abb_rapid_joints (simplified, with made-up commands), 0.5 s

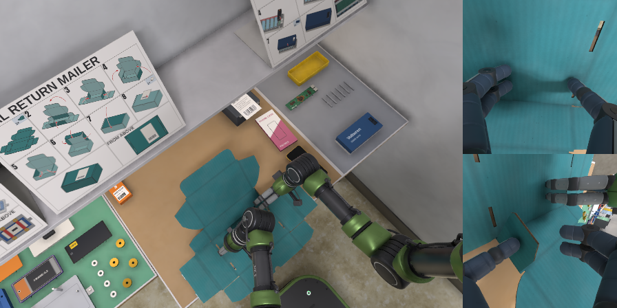R joints 1 1 86 10 -77 -94, 498 -106 874, 12 76 -64, -14 65 75, 46, tips 0 -33 129, 12 31 130, -12 31 130. L joints -36 10 71 -35 -98 -52, 461 34 823, 14 -2 -99, 1 100 -2, 73, tips 0 46 146, 12 -45 147, -12 -44 147. Torso joints 757. Base. Camera 267 145 2052, 34 -23 -91, -62 -78 -4
T_ROB_R: MoveAbsJ [1.3,0.9,85.9,9.8,-77.0,-93.6], v10, fine, tool0;
T_ROB_R: g_MoveTo 46.4;
T_ROB_R: Set_thumb [0.0,-32.6,129.3];
T_ROB_R: Set_index [11.5,30.7,130.2];
T_ROB_R: Set_middle [-11.5,31.0,130.3];
T_ROB_L: MoveAbsJ [-35.7,9.6,71.3,-35.5,-98.2,-51.8], v10, fine, tool0;
T_ROB_L: g_MoveTo 73.4;
T_ROB_L: Set_thumb [0.0,45.9,145.5];
T_ROB_L: Set_index [11.5,-44.9,146.8];
T_ROB_L: Set_middle [-11.5,-44.4,146.8];
Set_torso [757.5];
Set_base [0.0,0.0,0.0];

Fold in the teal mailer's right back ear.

T_ROB_R: MoveAbsJ [-5.9,12.0,68.8,9.1,-79.7,-85.7], v150, fine, tool0;
T_ROB_R: g_MoveTo 45.7;
T_ROB_R: Set_thumb [0.0,-31.3,129.1];
T_ROB_R: Set_index [11.5,30.9,130.3];
T_ROB_R: Set_middle [-11.5,30.9,130.3];
T_ROB_L: MoveAbsJ [-36.1,10.4,68.0,-35.8,-97.5,-49.4], v30, fine, tool0;
T_ROB_L: g_MoveTo 73.5;
T_ROB_L: Set_thumb [0.0,43.8,146.4];
T_ROB_L: Set_index [11.5,-48.9,147.8];
T_ROB_L: Set_middle [-11.5,-44.7,146.8];
Set_torso [756.4];
